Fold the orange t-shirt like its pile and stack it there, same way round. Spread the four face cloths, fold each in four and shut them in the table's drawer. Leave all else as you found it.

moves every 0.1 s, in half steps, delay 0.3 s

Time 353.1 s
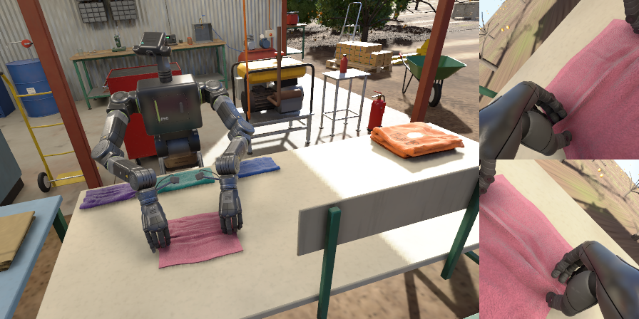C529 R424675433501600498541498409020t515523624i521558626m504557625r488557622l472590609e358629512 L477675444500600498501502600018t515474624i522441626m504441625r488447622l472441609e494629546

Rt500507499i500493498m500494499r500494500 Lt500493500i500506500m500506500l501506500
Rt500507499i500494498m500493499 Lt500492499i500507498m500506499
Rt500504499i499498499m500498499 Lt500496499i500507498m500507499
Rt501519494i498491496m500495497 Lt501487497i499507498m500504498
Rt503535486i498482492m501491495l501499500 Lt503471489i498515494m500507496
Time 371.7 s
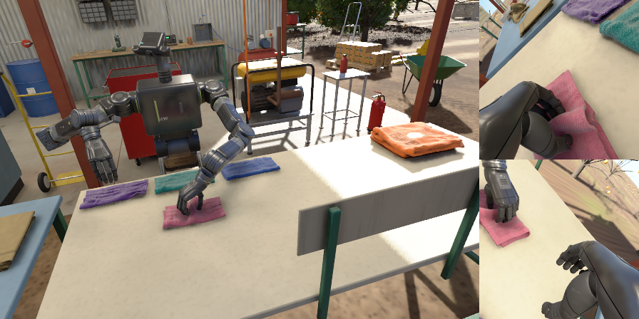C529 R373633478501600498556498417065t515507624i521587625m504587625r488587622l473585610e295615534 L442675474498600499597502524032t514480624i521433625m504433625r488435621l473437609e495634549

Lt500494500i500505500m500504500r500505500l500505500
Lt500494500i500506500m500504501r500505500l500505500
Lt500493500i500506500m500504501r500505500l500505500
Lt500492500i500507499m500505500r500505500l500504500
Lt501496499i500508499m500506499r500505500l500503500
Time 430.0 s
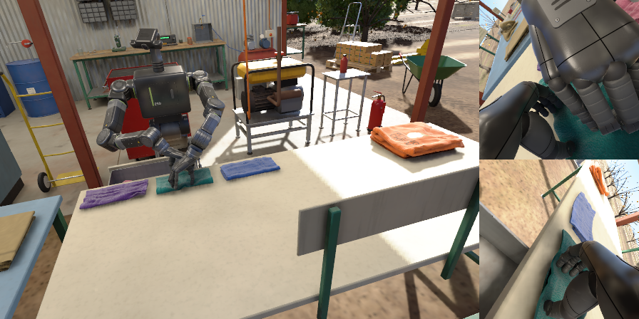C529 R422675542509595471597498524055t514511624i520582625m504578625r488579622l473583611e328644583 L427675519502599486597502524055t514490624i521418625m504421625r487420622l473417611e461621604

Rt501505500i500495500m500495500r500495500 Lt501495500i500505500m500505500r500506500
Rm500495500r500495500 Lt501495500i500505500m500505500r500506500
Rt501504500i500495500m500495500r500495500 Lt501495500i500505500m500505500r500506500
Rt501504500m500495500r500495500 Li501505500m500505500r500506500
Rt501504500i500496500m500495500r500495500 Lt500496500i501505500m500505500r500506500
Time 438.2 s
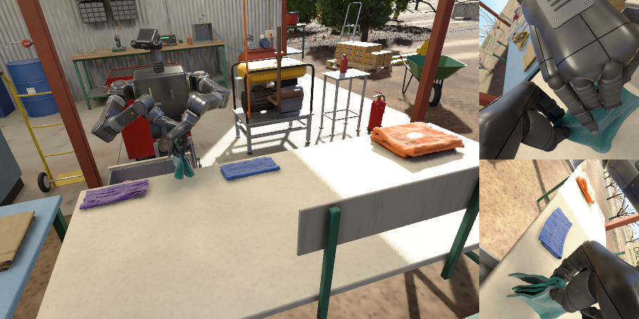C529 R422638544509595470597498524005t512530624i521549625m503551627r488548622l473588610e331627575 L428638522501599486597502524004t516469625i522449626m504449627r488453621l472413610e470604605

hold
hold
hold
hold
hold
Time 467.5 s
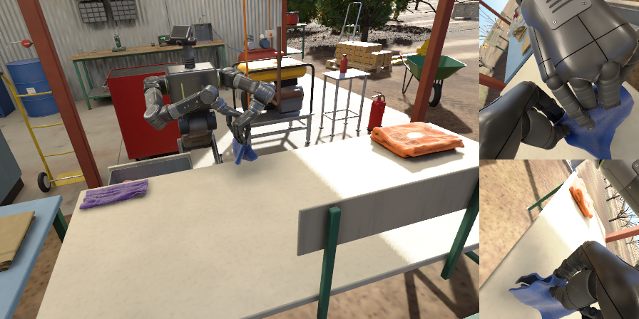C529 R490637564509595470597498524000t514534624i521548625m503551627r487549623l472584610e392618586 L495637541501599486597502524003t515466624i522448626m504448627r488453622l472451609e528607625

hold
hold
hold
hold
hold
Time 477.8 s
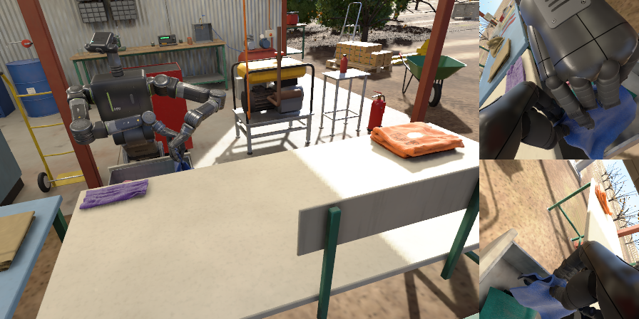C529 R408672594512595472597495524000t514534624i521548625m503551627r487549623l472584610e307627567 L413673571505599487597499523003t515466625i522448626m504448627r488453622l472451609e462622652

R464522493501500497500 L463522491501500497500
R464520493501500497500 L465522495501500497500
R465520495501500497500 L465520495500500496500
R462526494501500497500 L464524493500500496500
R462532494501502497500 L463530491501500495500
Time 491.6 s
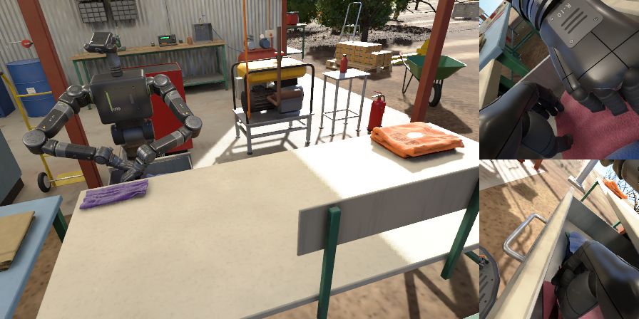C529 R349705587512599508596486523000t521544580i517548625m506544575r490541566l477539559e247635571 L352704557498600499597502524039t515480624i521426626m504426625r488425621l472423609e428647617

R499512503 L500510504
R499512503 L500510504
R498510501 L500510504
R501506502
Li500499499
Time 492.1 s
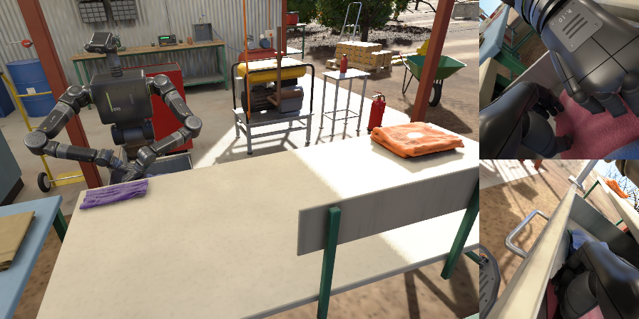C529 R348708587512599508596486523000t521544580i517548625m506544575r490541566l477539559e247637571 L351706558498600499597502524039t515480624i521426626m504426625r488425621l472423609e428647617

hold
Lm500499500
Ri500501500
R498500501
R498502501 Li500500501m500499501
R501504502
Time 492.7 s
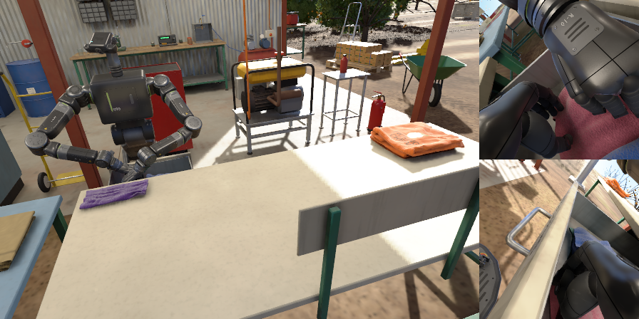C529 R348710587512599508596486523000t521544580i517547624m506544575r490541566l477539559e248638571 L351707558498600499597502524040t515481624i521426625m504426625r488425621l472423609e428648617

R506504503
R510502506
R511502507i500501500
R511502507
R511502507
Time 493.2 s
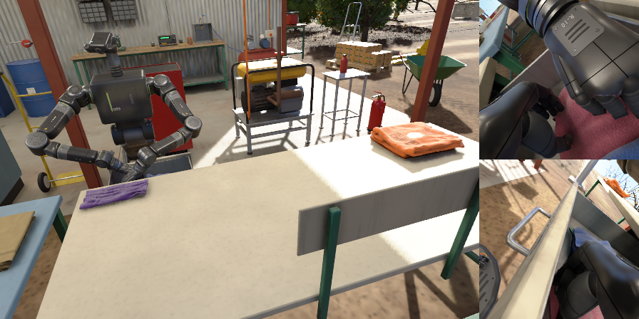C529 R349710587513599508596486524000t521544580i518546624m506544575r490541566l477539559e248638571 L351707558498600499597502524040t515481624i521426625m504426625r488425621l472423609e428648617

R511500507
R511500507i499502501
R511500507i500500501
R511502507i500499500
R512502505i500498499 Lt501500500
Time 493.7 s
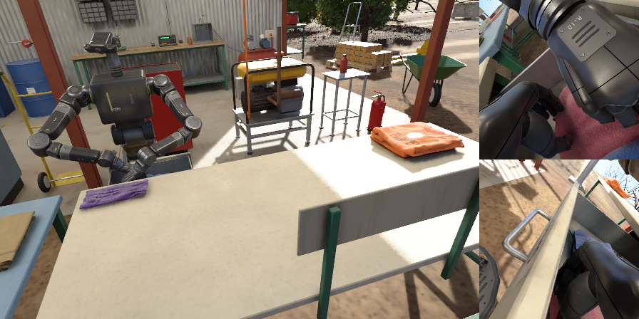C529 R351710588512599508596486524000t521544580i518545623m506544575r490541566l477539559e250639571 L351707558498600499597502524040t515481624i521426625m504426625r488425621l472423609e428648617

R512500505
R510500506
R511500507
R510500506e511500496
R510500506 Lm501499500
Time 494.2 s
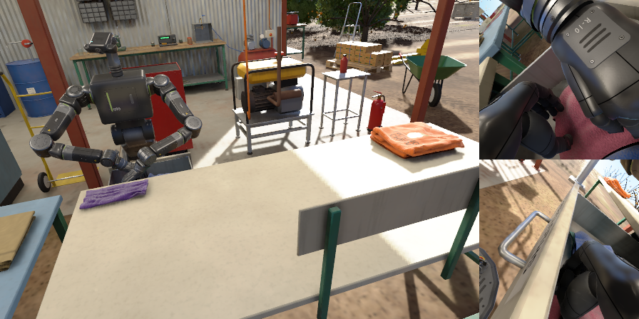C529 R354710590512599508596486523000t521544580i519541621m506544575r490541566l477539559e252641571 L351707558498600499597502524040t515481624i521426625m504426625r488425621l472423609e428648617

R509498504i500501501
Li500501500
Lt502499501m500499501
hold
hold
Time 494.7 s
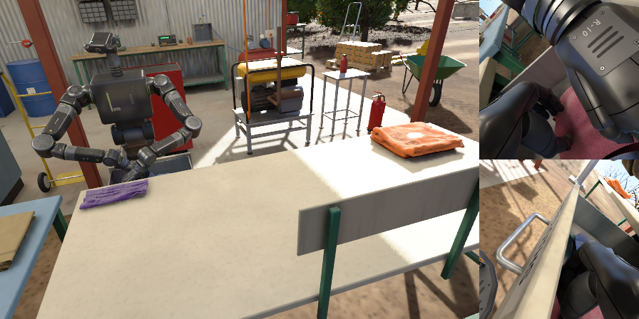C529 R357710591512599508596486524000t521544580i519540621m506544575r490541566l477539559e255641571 L351707558498600499597502524040t515481624i521426625m505426625r488425621l472423609e428648617

Ri499502500 Lt501500500
Ri499502501
R497494502i499503501 L499500503i501500500m499499500
R494486501 L499496503
R493480500 L501490502
R494480497i499503502 L501488502i500499500
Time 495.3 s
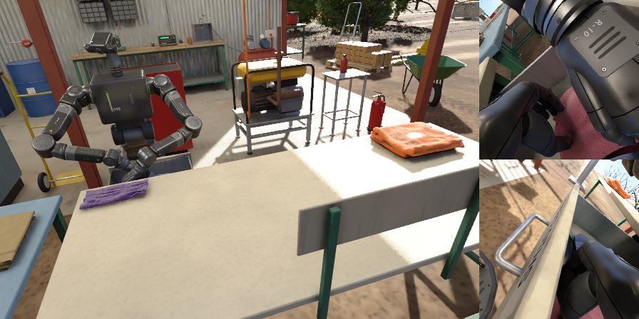C529 R357710591512599508596486523000t521544580i518541622m506544575r490541566l477539559e255641571 L351707558498600499597502524039t515480625i521426625m504426625r488425621l472423609e428648617

R493480500i499504502 L501486502
R491478501i499504502 L501484502i499500500m500501500
R486472496499500503500 L507474500t499500500
R480466493499500505500 L514466501
R476462491498500508500 L519462501
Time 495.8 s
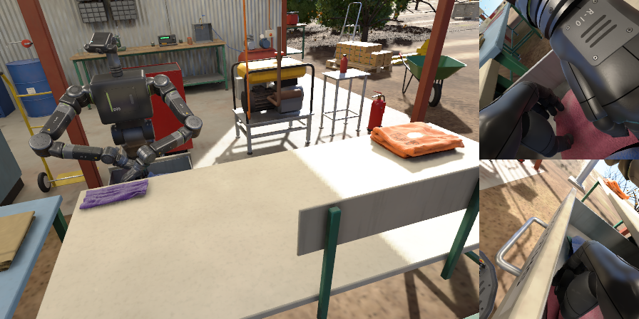C529 R355705590512599508596486523000t521544580i517547624m506544575r490541566l477539559e252639570 L352704558498600500597502523040t516480625i521426625m504425625r488425621l472423609e429647617

R474462492497500506500 L517462502
R476462491497500506500 L517462502
R475462489497500506500 L517462502
R476460491498500508500 L518462503
R476460491498500508500 L520460502
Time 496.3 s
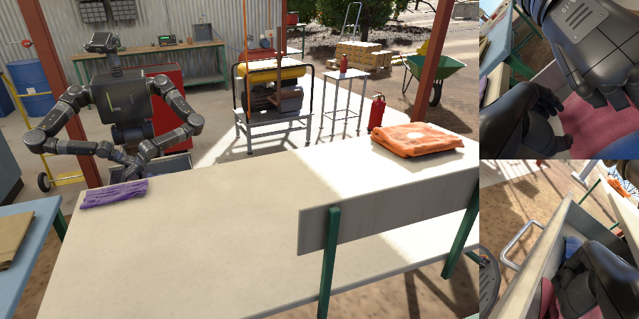C529 R349697588507600506597491524000t521544580i517548625m506544575r490541566l477539559e247633569 L355696558498600499597502524039t515480625i521426625m504426625r488425621l472423609e433643617

R482454489494500506500 L527454503
R490448487489500502500 L535446505497500499500
R495442487486500499500 L541442507
R495442487486500499500e493462492 L543442507497500499500e533464513
R494442485487500501500 L541442507
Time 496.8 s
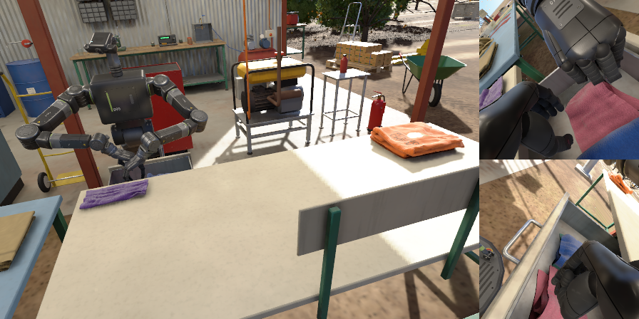C529 R344686584503600502597497524000t521544580i517548625m506544575r490541566l477539559e244625567 L362685558499600499597502524039t515480625i521426625m504426625r488425621l472423609e438638619

R495442484488500500500 L541442507497500499500
R496442486488500500500 L541442507
R495446487488500500500 L538446506
R495464491491500501500 L525464504
R498484497
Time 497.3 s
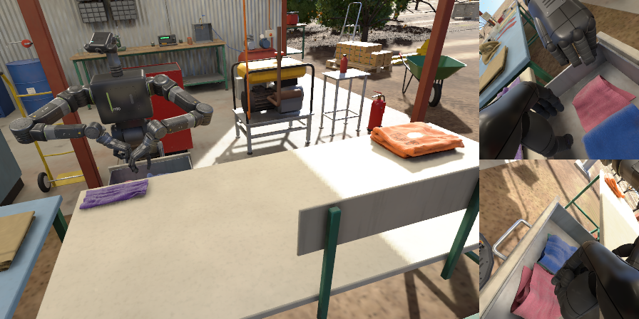C529 R343674580503600491597499524000t521544580i517548625m506544575r490541566l477539559e242618566 L371673560499600497597502524039t515480625i521426625m504426625r488425621l472423609e445632622

hold
L498498501499500498500
hold
hold
hold
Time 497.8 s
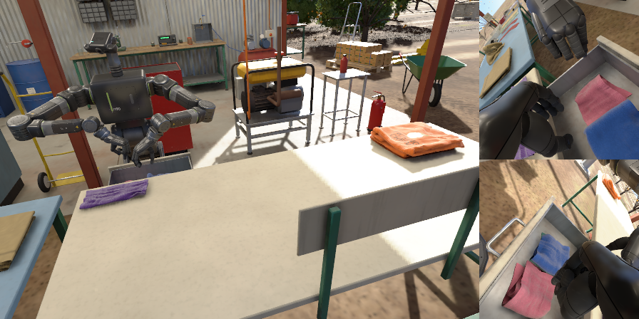C529 R342668578503599486597500524000t521544580i517548625m506544575r490541566l477539559e241614566 L375667560499600496597502524039t515480625i521426625m504426625r488425621l472423609e448628624

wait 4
Rt500500502i500503501
Rt499498518i499517504m499501511r500498505l501499501
Rt497481538i500535504m498509531r499501525l501497515
Rt496458541i501544501m498538547r497527550l499510539
Rt496448525i504539497m498559538r497554549l494543547
R501498502i504527495m500553519r498563528l493565527
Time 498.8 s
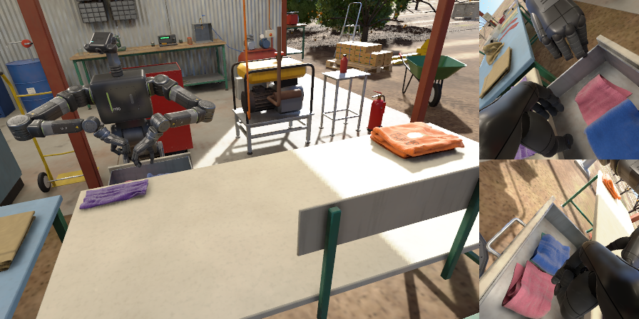C529 R342668579503599487597500524000t520544590i516558627m506543581r490539569l478539560e241614566 L375667560500600496597501524039t515480625i521426625m504426625r488425621l472423609e448628624

Rt499481498m501526502r500537508l495554504
Rt499492498m500510499r501517498l500523495
Rr500508499l501507497
R498496497t500508501i500498500m500496500r500501499l501491504 L498496497t500503500i500497500m500497500r500497500l500497500
R493484481497500499500t500514502i500492500m500489500r500492500 L492484479498500501500t500508500i500492500m500492500r500492500l500492500
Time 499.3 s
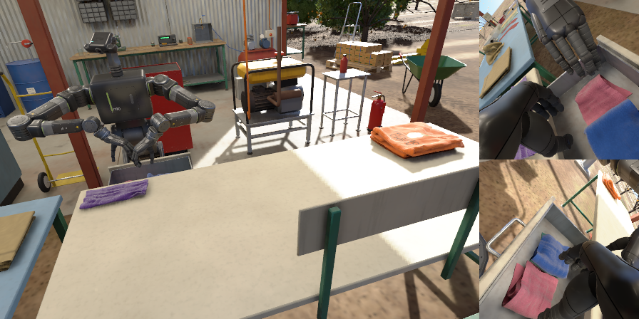C529 R343668579503599487597500524096t516492624i520602625m504603626r487599623l471595607e241614566 L375667560500600496597501524039t515480625i521426625m504426625r488425621l472423609e448628624

R490472462494500497500t500512501i500490500m500488500r500489500l500496502 L483474459497500499500t500514500i500486500m500487500r500487500l500487500
R486464452494500497500t500507500m500489500r500489500l500497501 L479466447496500500500m500489500r500488500
R486464452494500497500t500505500i501499499m500495500r500496500 L479468447r500493500
R486464452494500497500i501496500m500496500r500496500l500498501 L479466447495500499500l500499500
R487464454492500498500t500510500i500496500 L480466449
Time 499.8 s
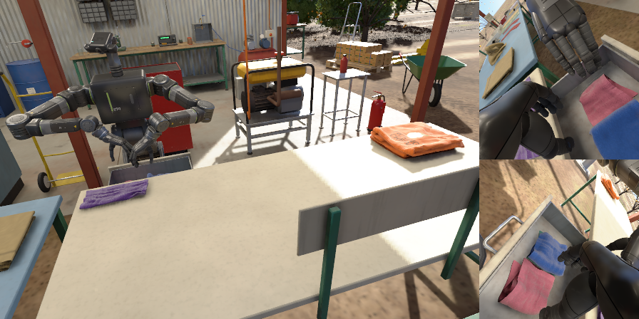C529 R342665575504599485597500524080t515500624i520594626m504596625r488596622l472592608e240612566 L374664556499600495597502524054t515487625i521418626m504418625r488418621l472415609e446628621

R488462451492500498500t500501500i500498500 L482464448495500499500
R488468456494500497500t500499500i500499500 L484468452
R494480473 L489480469
R497490490
hold
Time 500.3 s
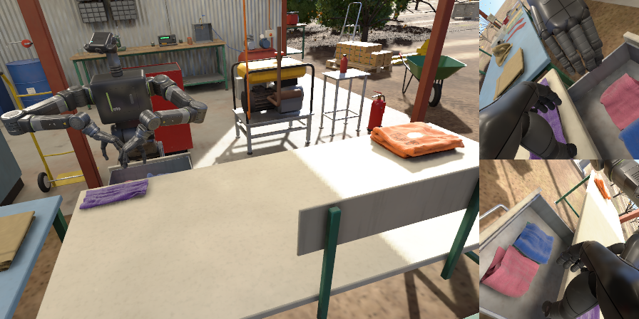C529 R339657562507598479597499524065t515509624i521589625m504589625r488590622l472591608e235608568 L369657542500600492597502523068t515495625i521412625m504412625r488411621l472410609e437624610

hold
hold
hold
R501496474497500499500 L498494473497500499500
R501492446495500499500e509492495 L499490445
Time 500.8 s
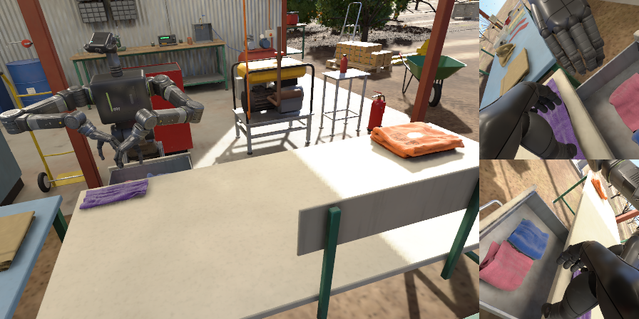C529 R338654558508597478597498524068t515506624i521589625m504589625r488590622l472591609e234607569 L368654538500600491597502523068t515495625i521412625m504412625r488411621l472410609e435622607

R502490427495502499500 L497488428495500499500
R502488427495500499500 L496490426
R501488430495500499500 L497490428495500499500
R501488430495500499500 L498486429
R501488430495500499500 L498486429495500499500
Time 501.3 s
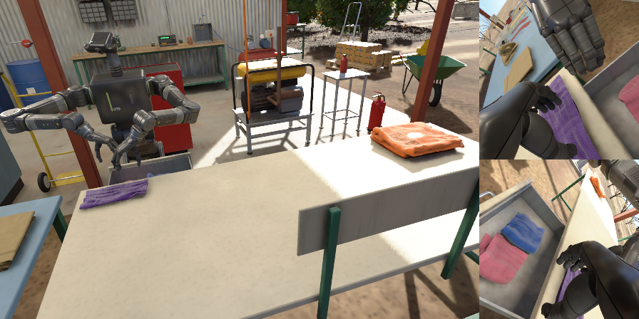C529 R338653547508596475597498523068t515506624i521589625m504589625r488590622l472591609e236606567 L367653527501599489597502523068t515495625i521412625m504412625r488411621l472410609e426620600

R500488433495500499500 L498486432
R501492458496500500500 L500492456
R500496484 L501496486497498499500
hold
hold
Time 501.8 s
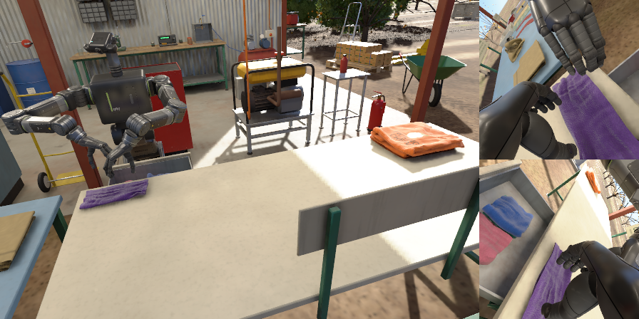C529 R338651531510595471597497524068t515506624i521589625m504589625r488590622l472591609e240606566 L367651511501599487597502523068t515495625i521412625m504412625r488411621l472409609e413614592

hold
R501498502
R501500502 L500500500
R502510503e506550499 L501512502e488530495
R504528502e512604497 L501528502e482568492
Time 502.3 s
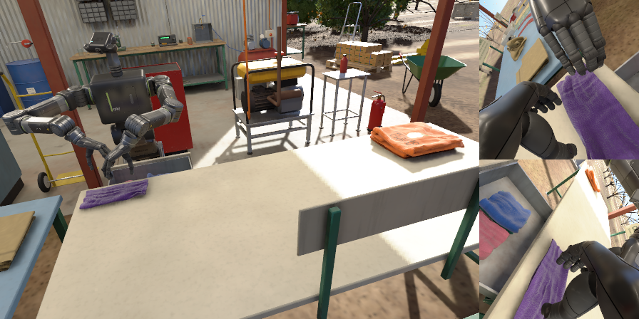C529 R338650529509595471597498524068t515506624i521589625m504589625r488590622l472591609e240606565 L367650508502599486597502524068t515495625i521412625m504412625r488411621l472409609e411613591

R501542502e519636496 L502544503e478594490
R500536500e521624497 L501536502e478588490
R501516502e522594501 Le479562491
R500500504e519554501
Re513524502
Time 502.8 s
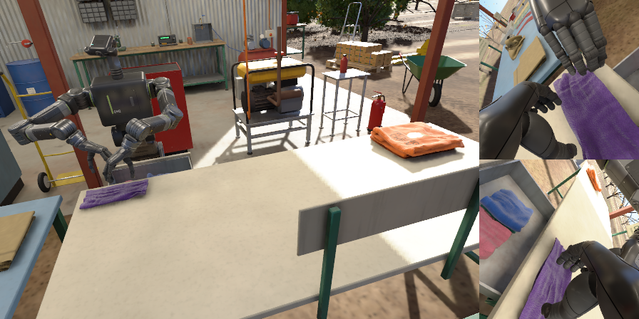C529 R338657529509595471597498524068t515505624i521589625m504589625r488590622l472591609e243629565 L367657508502599486597502524068t515495625i521412625m504412625r488411621l472409609e407628590

R500496504
hold
L501500502
R504500500 L500500500
R511508496 L493506495
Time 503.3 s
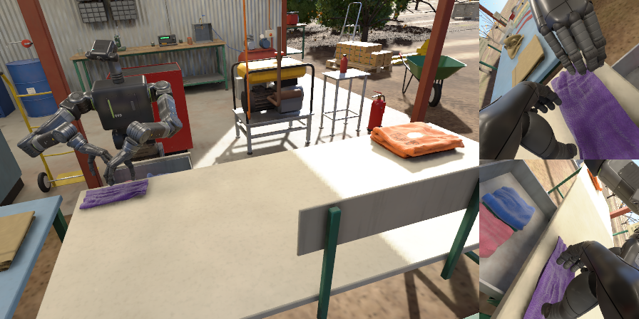C529 R338658529509595470597498524068t515505624i521589625m504589625r488590622l472591609e245636566 L367658508502599486597502524068t515495625i521412625m504412625r488411621l472409609e406632590

R521516492 L483516491
R526524489 L477522488
R525524488 L478524485
R525524488 L477524483
R525522488 L478522485e475476489
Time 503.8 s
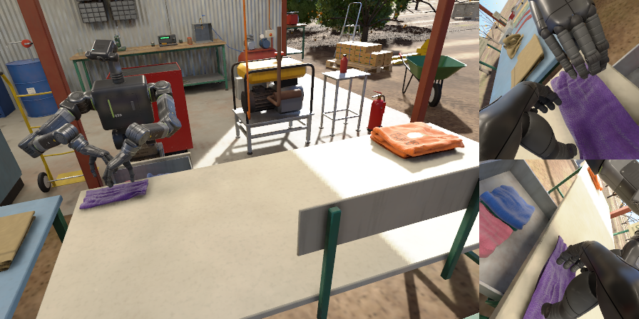C529 R341660528509595471597498524068t515505624i521589625m504589625r488590622l472591609e248637565 L365660507502599486597502524068t515495625i521412625m504412625r488411621l472409609e403631589

R528522488 L476522486e475472489
R526522489 L479522487e472472488
R528524488 L476524486e460470486
R524524489 L480522486500500500500e449462488
R517520493 L486518492e457470490
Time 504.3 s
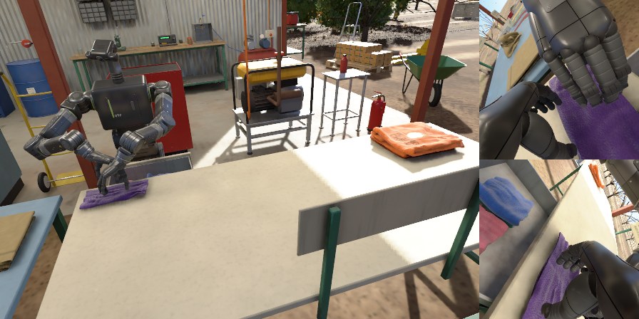C529 R347667524509595471597498524068t515505624i521589625m504589625r488590622l472591609e254640564 L359667502502599486597502524068t515495625i521412625m504412625r488411621l472409609e396626586

R506516499 L496516500e476488495
R502514503 L500514504e490500499
R502514503 L503514505e493500500
R501514502 L500514504e490500499
R501514502 L500514504e490498499
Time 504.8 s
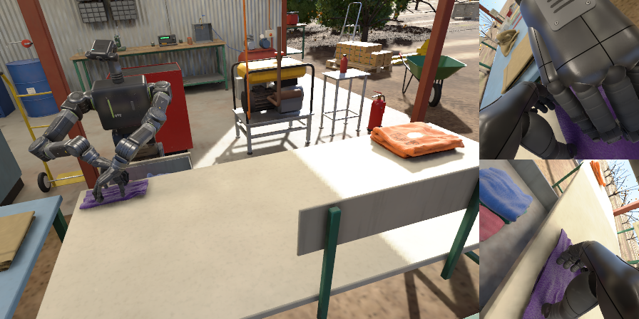C529 R351672522509595471597498524068t515505624i521589625m504589625r488590622l472591609e258642564 L355672499502599487597501524068t515495625i521412625m504412625r488411621l472409609e389622585

Le493500500
Lt500501500
L503506505m501499500
Lt501502499
Li501499500
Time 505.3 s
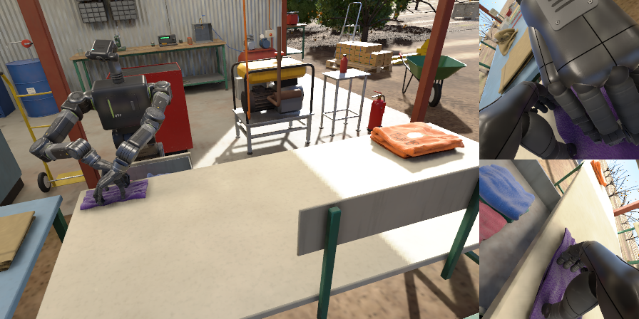C529 R351675522510595470597498524068t515505624i521588625m504589625r488590622l472591609e258643564 L355675499502599486597501524067t515494625i521412625m504412625r488411621l472409609e387621584

Rt501499500
Rt500505500i500495500m500495500r500496500l500496501 Lt501495500i500505500m500505500r500505500l500505500
Lt501493501
Rm500495500r500496500l500495500 Li500505500m500505500r500505500l500505500
Rt501505500i500495500m500495500r500496500l500496500 Lt501494500i500505500m500505500r500505500l500505500
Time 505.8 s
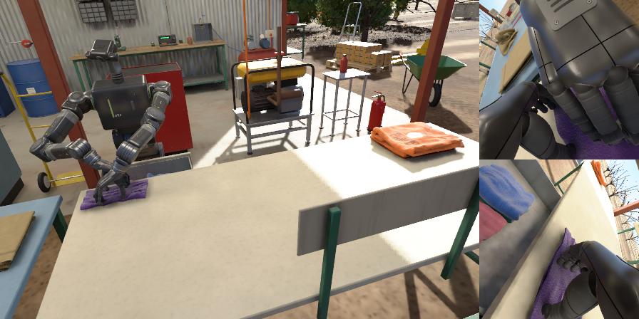C529 R351675522510595470597498524069t515505624i521588625m504589625r488590622l472591609e258643564 L355675499502599486597502524067t514494624i521412625m504412625r488411621l472410609e388621584

Rt501505500i500495500m500495500r500495500l500496500 Li500505500m500505500r500505500l500506500
Rt501505500i500495500m500495500l500495500 Li500505500m500505500r500505500l500506500
Rt501505500i501495500m500495500r500495500 L502504503t501495500i500505500m500505500r500505500l500505500
Rt501505500i501495500m500495500r500495500l500496500 Li500505500m500505500r500505500l500506500
Rt501505500i501495500m500495500r500495500l500496500 Lt501495500i500505500m500505500r500505500l500506500
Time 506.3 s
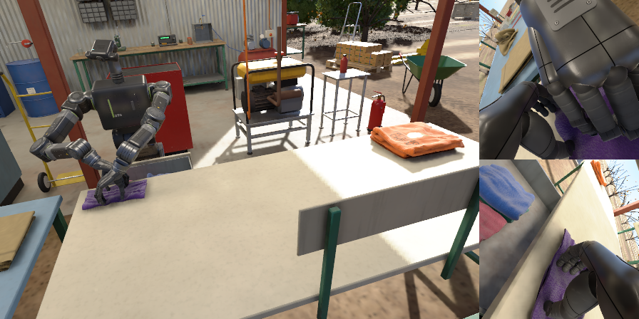C529 R351675522510595470597498524057t514510624i520583625m504580625r488583622l472583609e258643564 L355675499502599486597502524055t514489624i521418625m504419625r488420621l472420609e388621584

Rt501505500i500495500m500495500r500494500l500496500 Lt501495500i501505500m500505500r500505500l500506500
Rt501505500i500495500m500495500r500494500l500496500 Li501505500m500505500r500505500l500506500
Ri500495500m500495500r500494500l500496500 Lt500495500i500505500m500505500r500505500l500505500
Rt501505500i500495500m500495500r500494500l500496500 Lt500495500i500505500m500505500r500505500l501505500
Ri500495500m500495500r500494500l500496500 Li500505500m500506499r500505500l501505500
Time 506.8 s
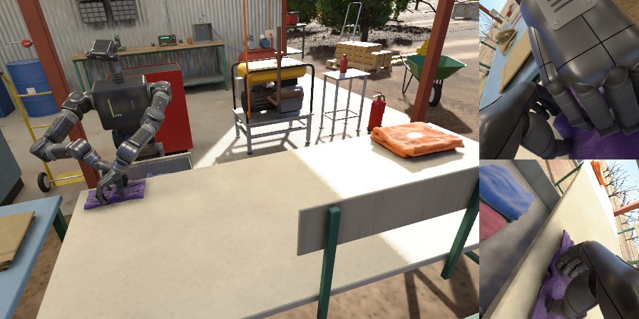C529 R351675522510595470597498524046t514515624i521579625m504573625r488575622l472576609e258643564 L355675499502599486597502524045t515485624i521423625m504426626r488427621l472429609e387621584

Rt501505500i500495500m500495500r500494500l500495500 Lt501495500i500504500m500506499r500505500l500505500
Rt501505500i500495500m500495500r500494500l500495500 Lt501495500i500505500m500505500r500505500l500505500
Ri500495500m500495500r500494500l500495500 Lt501495500i500504500m500505500r500505500l500505500
Rt501505500i500495500m500495500r500494499l500494500 Lt501495500i500504500m500505500r500505500l500505500
Rt501505500i501495500m500495500r500494499l500494500 Lt501494500i500505500m500505500r500505500l500505500
